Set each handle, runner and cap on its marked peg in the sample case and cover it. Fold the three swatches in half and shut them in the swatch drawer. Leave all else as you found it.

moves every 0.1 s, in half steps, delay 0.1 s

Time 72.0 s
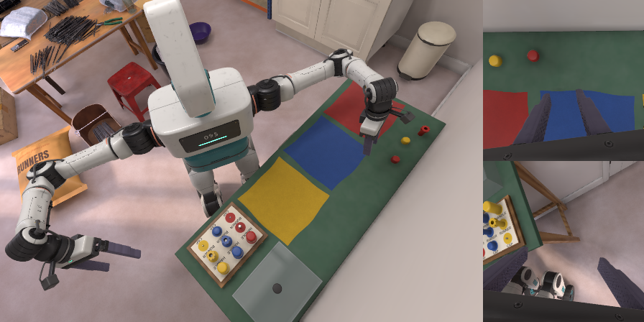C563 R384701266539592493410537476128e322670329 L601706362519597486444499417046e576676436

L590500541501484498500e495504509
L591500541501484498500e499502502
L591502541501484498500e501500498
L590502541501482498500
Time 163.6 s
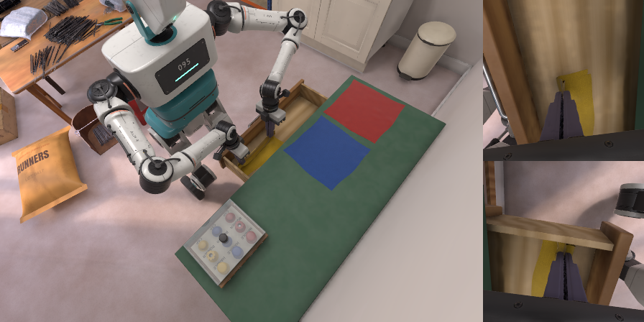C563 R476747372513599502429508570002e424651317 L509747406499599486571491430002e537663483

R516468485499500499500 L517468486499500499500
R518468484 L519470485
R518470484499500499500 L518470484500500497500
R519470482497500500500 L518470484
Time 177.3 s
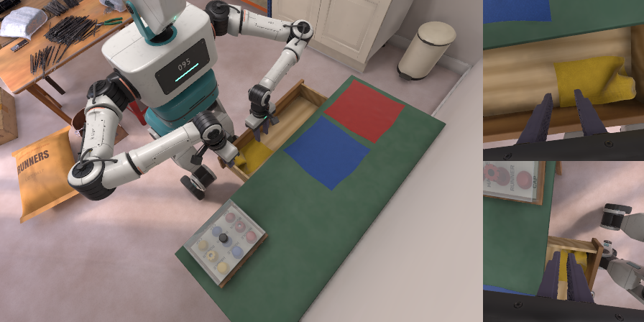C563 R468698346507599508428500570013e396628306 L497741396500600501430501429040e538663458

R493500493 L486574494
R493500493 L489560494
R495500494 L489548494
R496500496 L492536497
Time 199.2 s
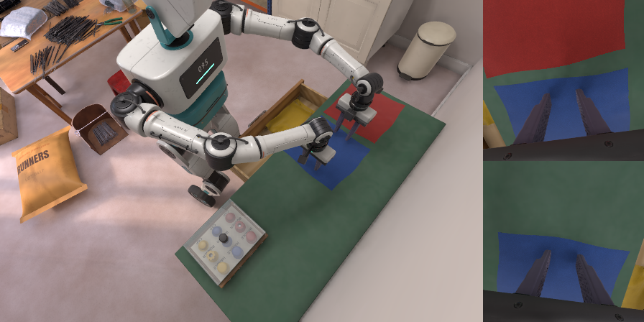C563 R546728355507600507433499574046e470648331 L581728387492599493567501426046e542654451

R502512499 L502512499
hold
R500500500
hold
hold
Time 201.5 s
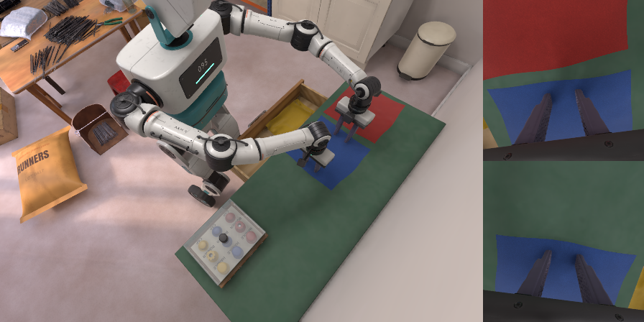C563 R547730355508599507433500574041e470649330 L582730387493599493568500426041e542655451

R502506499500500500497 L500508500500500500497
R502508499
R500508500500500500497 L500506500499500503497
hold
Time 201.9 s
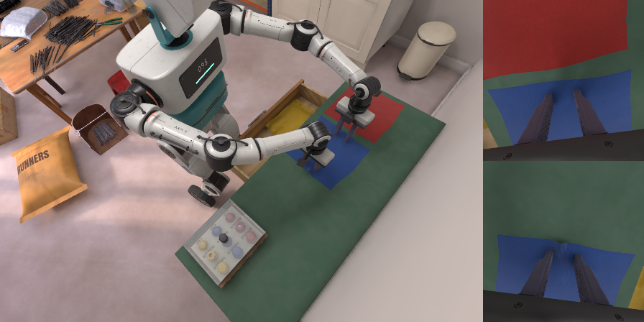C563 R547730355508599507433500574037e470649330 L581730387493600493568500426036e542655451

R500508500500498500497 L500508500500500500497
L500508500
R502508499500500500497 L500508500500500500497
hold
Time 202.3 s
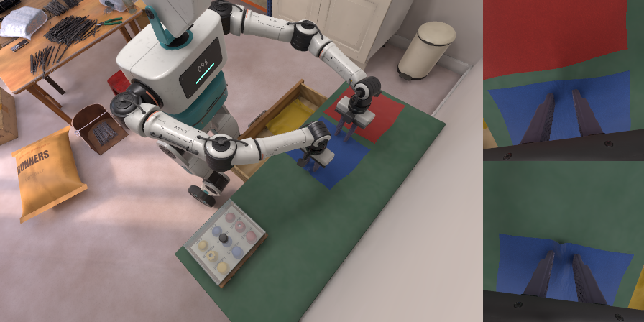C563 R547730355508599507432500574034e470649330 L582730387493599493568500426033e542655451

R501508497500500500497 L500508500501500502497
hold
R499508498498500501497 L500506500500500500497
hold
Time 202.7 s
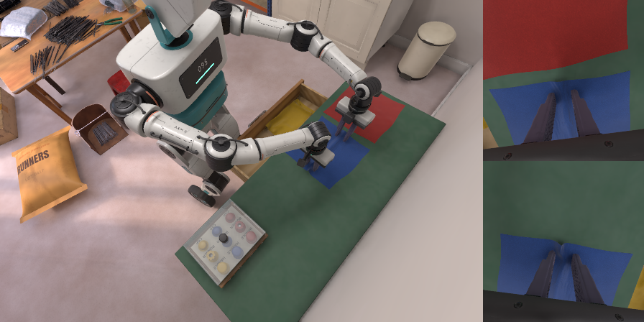C563 R547730355509599507433500574027e470649331 L582730387493599493568500426026e542655451

R500508500500500500497 L501506502500500500497
hold
R501508497500500500497 L500506500501500502497
L500508500
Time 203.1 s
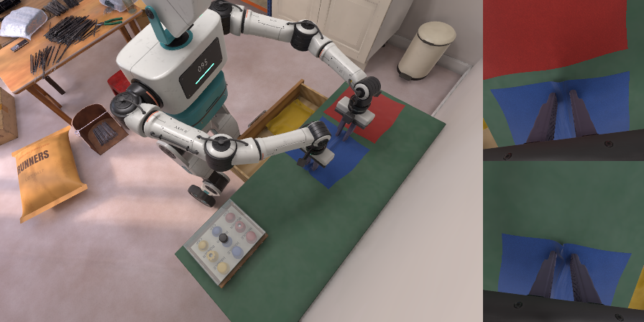C563 R547730355508599507433500574025e470649331 L582730387493600493567500426024e542655451

R501508497500500500497 L500508500498500501497
hold
R500508500500500500497 L501506502500500500497
hold
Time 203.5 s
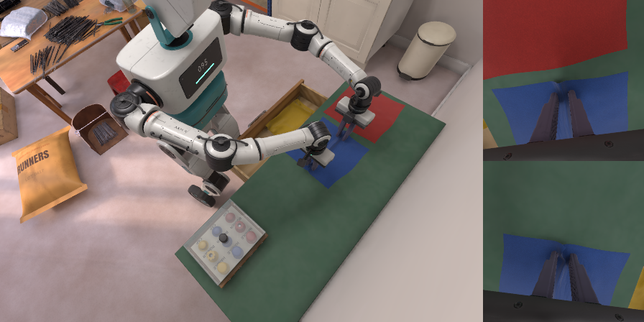C563 R547730355508599507433500574021e470649330 L582730387493599492567499426018e542655451

R499508498500500500497 L500508500501500502497
hold
R501510497499500503497 L500506500500500500497
hold
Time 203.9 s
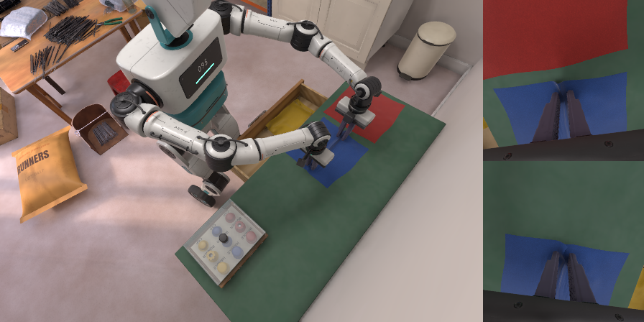C563 R547730355509599507433500574014e470649331 L582730387492599493567500426012e542655451

R500508500500500500497 L501508502500500500497
hold
R499508498500500500497 L501508502501500502497
hold
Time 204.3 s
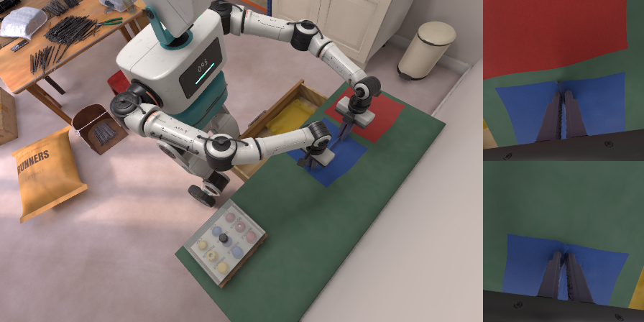C563 R547730355508599507433500574009e470649331 L582730387493599493567499426002e542655451

R499510498500500500497
hold
hold
R499508498
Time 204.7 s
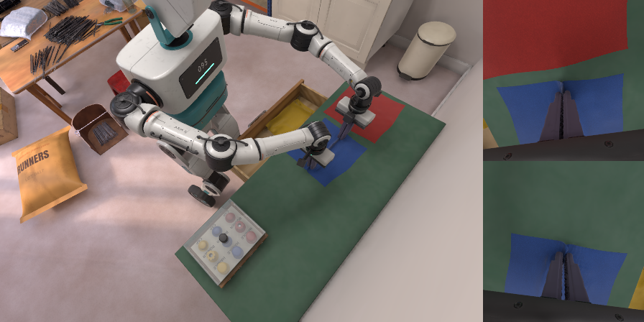C563 R547730355509599507433501574005e470649330 L582730387492599493567500426002e542655451

hold
hold
R499510498
L501506502
hold
R499508498 L501508502
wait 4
R499500498499498503504 L501500502500500500497
R499492498 L501490502
R498478501499500503504 L500474500
R500464500 L500462500502500499504
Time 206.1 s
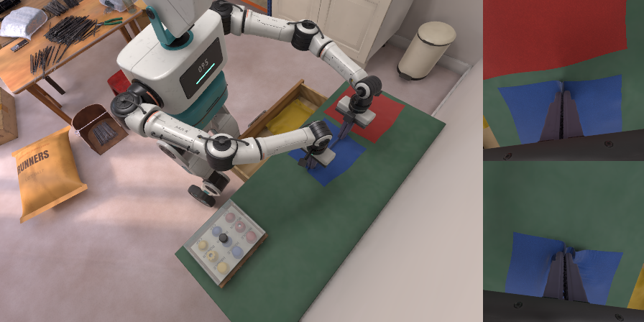C563 R547728355507599507432500574002e470648331 L582728387492599493567500426002e542654452

R500456500 L501458502
R500454500 L501456502
R500454500 L500452500
R499454498 L500452500
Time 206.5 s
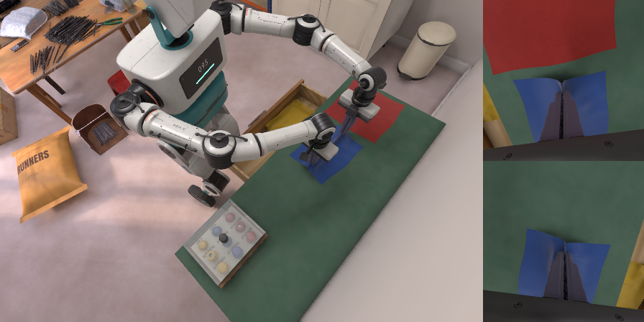C563 R547718355507600507432500574002e470642330 L582718387493599493567500426002e543649452

R499454498 L502452499
R500454500 L500454500
R500452500 L500454500
R500454500 L500454500
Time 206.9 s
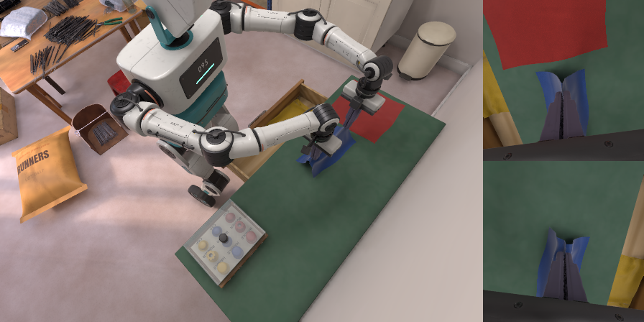C563 R547707355507599507432500574002e470637329 L582707387493599493567500426002e543644452

R496454500 L496454500
R489456502 L489458502
R479462501 L479462504
R468472501498498501500 L469470503
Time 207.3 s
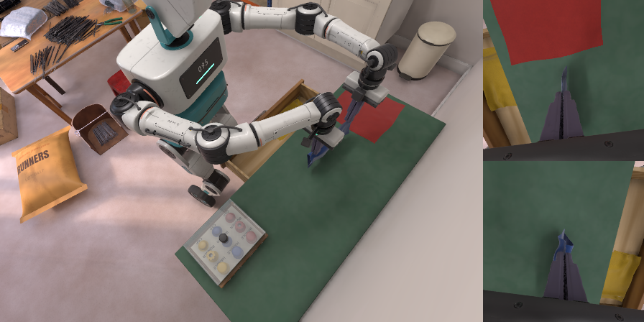C563 R545698355507600507433500574002e469633329 L580698387493600493567500426002e543641453

R461482501497498499500 L460482504497498499500
R454492502 L454494505497498499500
R454498502500498500500 L452500506497498499500
R454500502499498498500 L452502506
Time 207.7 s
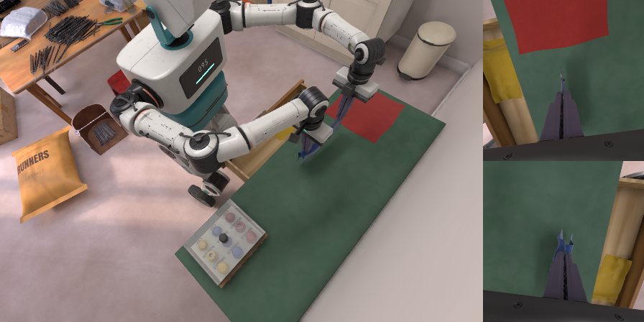C563 R535695356508599506431502573002e462629319 L569695388494599491568498427002e544641462

R453502503 L452502506
R453502503498498501500 L454500505499498498500
R454500502498498501500 L453500503
R454500502497500499500 L454502505497500499500
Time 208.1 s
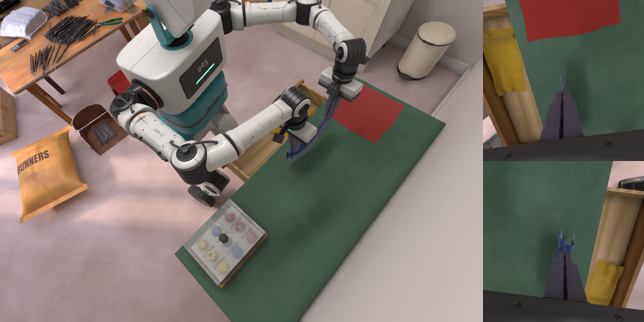C563 R526695357509599505431503572002e457628313 L560695389496599490569496428002e545641466

R454500502 L452502506497500499500
R454500502497498499500 L452502506499498498500
R453500503 L454500505499498498500
R453502503500498500500 L454500505
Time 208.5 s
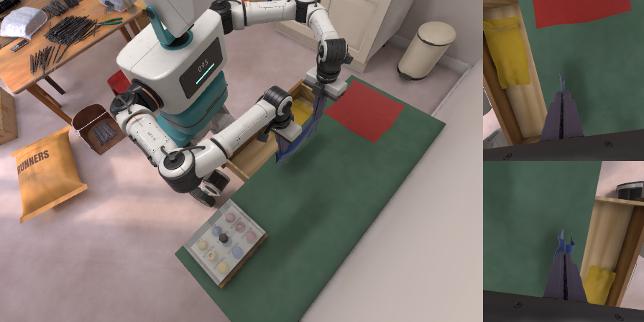C563 R516695357511599503430506571002e451627308 L549695390497599489569494428002e545642471

R454500502499498498500 L454500505498498501500
R453500501497498499500 L454502505497498499500
R453500503e474488485 L452502506
R453500503497498499500 L452500506499500498500
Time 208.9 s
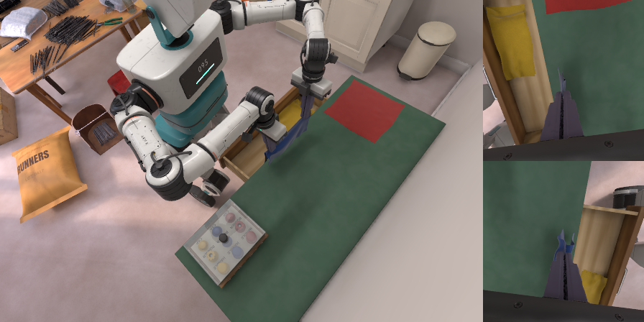C563 R504695358512599502429508570002e444625303 L537695392498599487570492429002e544643474

R454500502 L454500505499498498500
R454502502 L454502505499498498500
R456510501497500499500 L455512504
R462520500497498499500 L460522504499500498500
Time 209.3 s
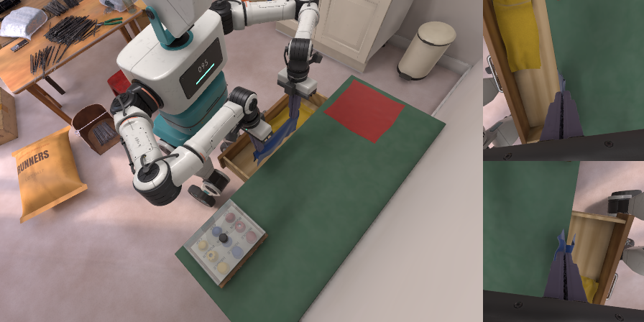C563 R494696359514599500429510570002e438625300 L527696393500599486571490430002e544644474

R474534500 L473532502
R486542499498500501500 L487542501
R494546499 L496546500500500500500
R497548499499500498500 L502546499499500498500
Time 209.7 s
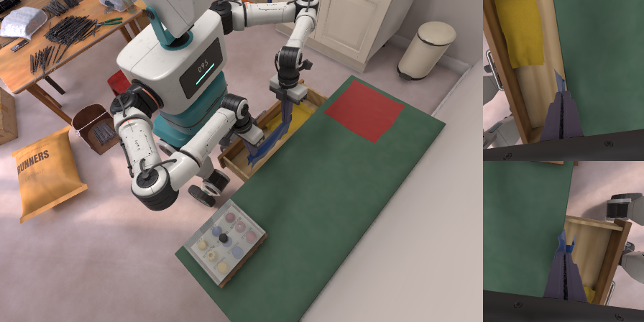C563 R490703359514599500429510569002e437628298 L523704393500599485571489430002e544647474

R499548498 L502548499e498516504
R501546497499500498500 L502548499499500498500e498514504
R503546498 L504548500
R502546499497500499500 L504546500499500498500
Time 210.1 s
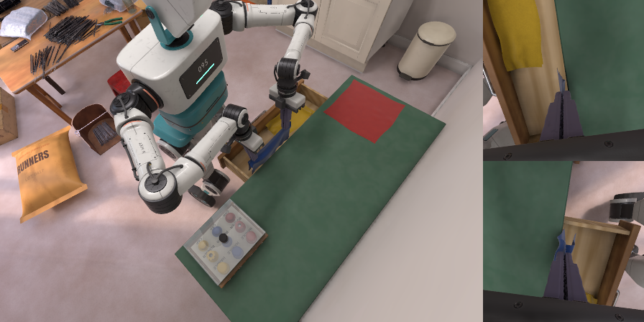C563 R490715359515599499429511569002e438635298 L523716392501599485571488430002e544652475

R501542497 L502542499
R501538497 L502538499499500498500
R501534497 L502532499
R501530497499500498500e503508501 L503528501
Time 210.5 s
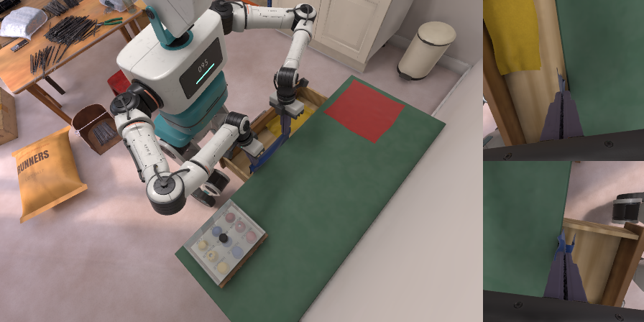C563 R490724358515599498428512569002e440640298 L523724392502599484571487430002e543656475

R501524497 L503524501499500498500
R500520500 L503520501
R499514498 L500514500
R501510497 L500510500
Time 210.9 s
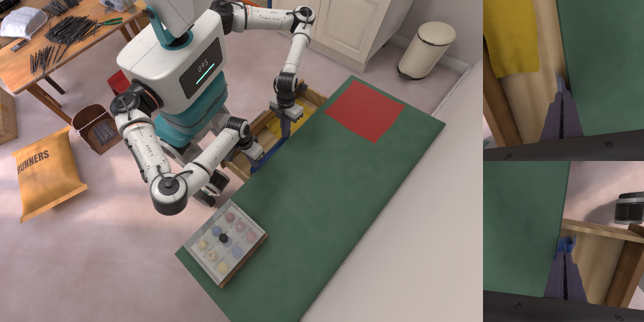C563 R490729358516599498428513569002e440641299 L524729392502599483570486430002e542658475

hold
hold
hold
L501500502
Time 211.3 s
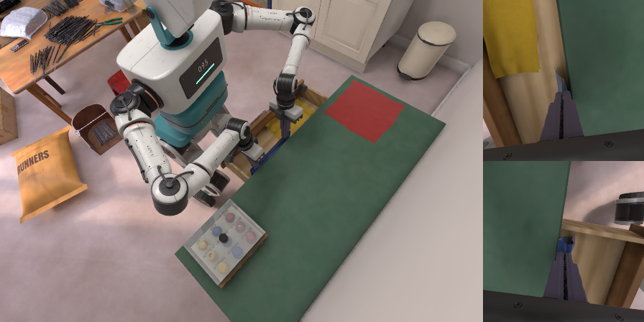C563 R491729358516599498429513569002e440642299 L524729392502599483571486430002e542659475

hold
hold
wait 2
R498504501 L502504499
R498510501498502501500 L500508500500500500500
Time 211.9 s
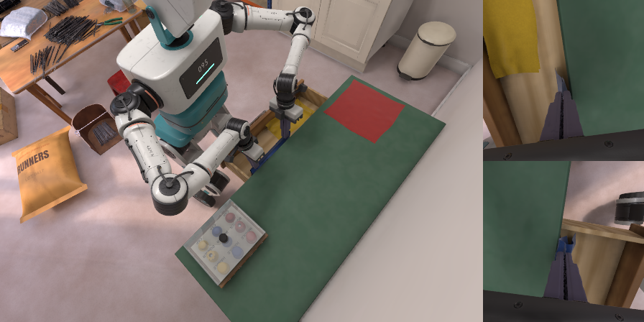C563 R491729358516599498429513569002e440642299 L524729392502599483571486430002e542659475

R498516501 L498512501
R498516504 L498516504
R493514507 L494516509501500502500
R487512510503500501500 L488512512
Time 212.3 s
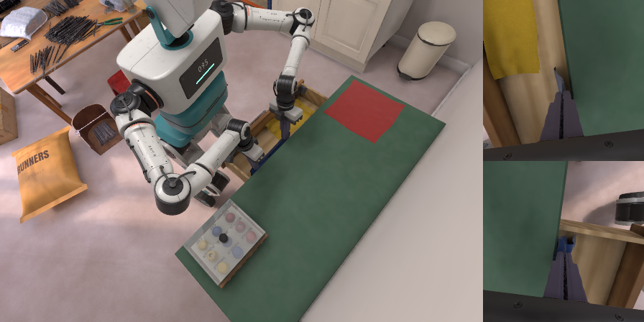C563 R490732359516599497429513569002e442644300 L523733393502599483571487430002e542660476

R483510515504500502500 L485508514502500503500
R483510515502500503500 L486508516
R485510514 L486510516504500502500
R485510514501500502500 L484512517
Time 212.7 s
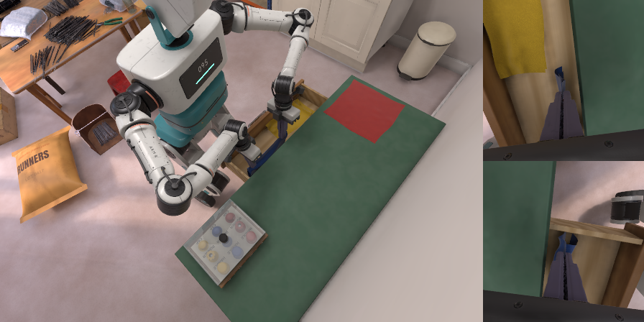C563 R487735362514599499429511569002e442646300 L520735396500599484571489430002e541661478

R485512514502500503500 L485512514501500502500
R487514513 L488514512501498502500
R486516511501500502500 L488516512
R486516511 L487516513503500501500
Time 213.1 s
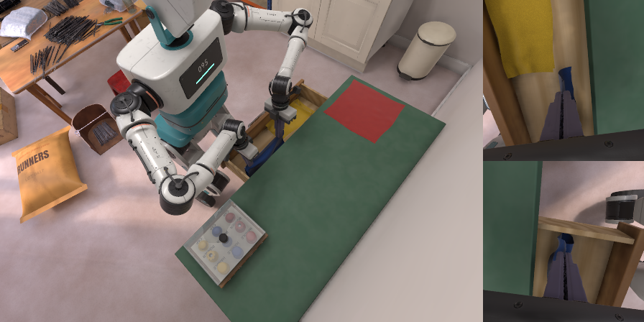C563 R484738365513599500429509570002e443648301 L517738399499599486571491431002e541663479

R488516512501500502500 L488516512
R488518512502500503500 L488516512501500502500
R489518509 L490516514502500503500
R487516510501500502500 L488518512
